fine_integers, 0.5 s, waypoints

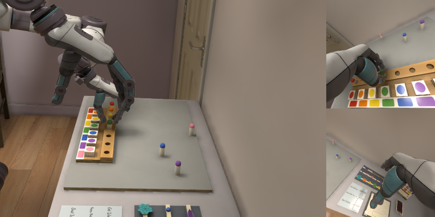R 616 -560 389, 0 0 -100, 100 0 0, 119, tips 21 -14 152, 30 130 154, 6 130 155. L 629 -67 82, 3 -3 -100, -96 -26 -2, 23, tips 21 -36 153, 34 -79 155, 9 -79 154. Base. Camera 691 -1272 722, 10 89 -44, 99 -7 8
61628,-55959,38885,22178,22218,36,11900,2128,-1358,15191,2994,12958,15361,575,13026,15452,62939,-6697,8163,24909,-19031,603,2273,2078,-3602,15336,3400,-7902,15465,852,-7928,15417,0,0,0

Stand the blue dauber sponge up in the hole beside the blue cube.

61626,-55974,38874,22178,22217,36,11900,2124,-1353,15192,2996,12954,15362,572,13023,15453,78442,-17940,9453,24914,-19030,569,2531,2084,-3524,15335,3357,-8002,15453,851,-8098,15421,0,-3,-1
